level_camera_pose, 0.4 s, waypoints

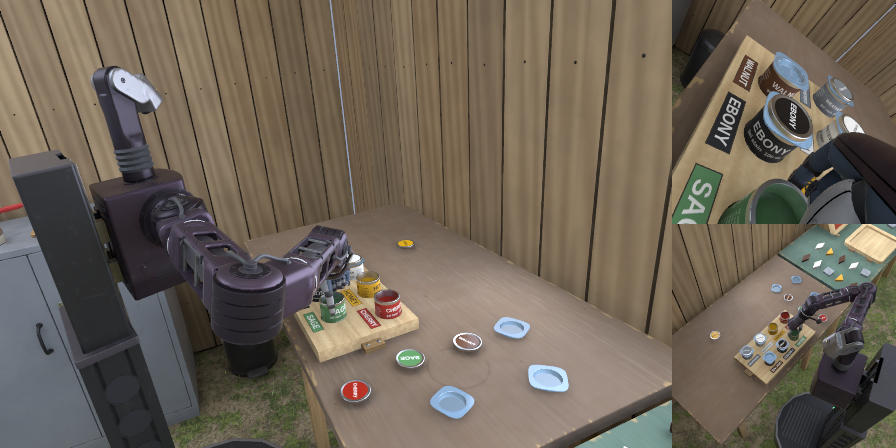R -70 494 822, -1 100 0, -1 0 100, 33, tips 12 8 105, 12 69 105, 5 38 53, -9 35 47, -18 35 43. Base. Camera 1374, -4 36 93, 99 12 0
R482624456499600500499500600033t500500500i500500500m500500500r500500500l500500500 B500500500

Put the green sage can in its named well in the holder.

R483624456500600500499500600033t500498500i500501500m500500501
